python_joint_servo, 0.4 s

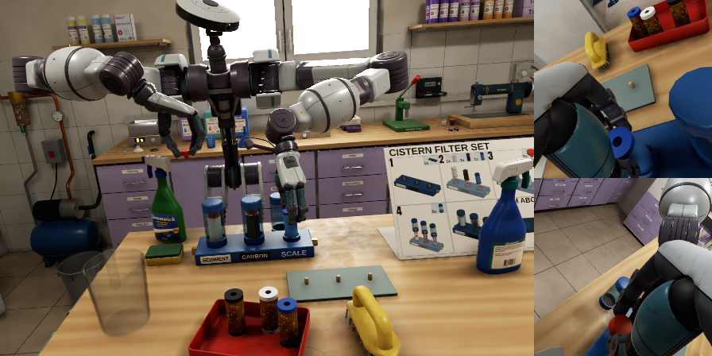R joints 122 48 -99 108 132 -62 -61, 586 -60 293, 3 9 -100, -35 93 7, 21, tips 21 35 154, 30 78 154, 5 74 155. L joints 112 55 -109 121 45 -73 93, 667 220 109, 0 0 -100, -96 -27 0, 29, tips 21 -31 153, 30 -83 154, 6 -78 154. Torso joints 512. Base. Camera 1613 166 522, -95 0 -31, 2 100 -7
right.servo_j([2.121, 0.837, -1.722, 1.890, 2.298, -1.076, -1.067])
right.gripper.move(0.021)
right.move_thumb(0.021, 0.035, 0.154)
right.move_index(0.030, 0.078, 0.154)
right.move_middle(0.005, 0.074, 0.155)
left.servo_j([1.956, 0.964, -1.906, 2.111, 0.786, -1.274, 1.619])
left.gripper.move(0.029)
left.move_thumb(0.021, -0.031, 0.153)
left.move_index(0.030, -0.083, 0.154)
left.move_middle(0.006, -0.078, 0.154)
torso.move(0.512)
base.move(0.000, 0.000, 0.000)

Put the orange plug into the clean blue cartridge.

right.gripper.move(0.005)
right.move_thumb(0.021, 0.043, 0.152)
right.move_index(0.029, 0.072, 0.153)
right.move_middle(0.006, 0.073, 0.154)
left.servo_j([1.964, 0.967, -1.900, 2.116, 0.796, -1.282, 1.613])
left.gripper.move(0.034)
left.move_thumb(0.021, -0.028, 0.153)
left.move_index(0.030, -0.087, 0.155)
left.move_middle(0.006, -0.083, 0.154)
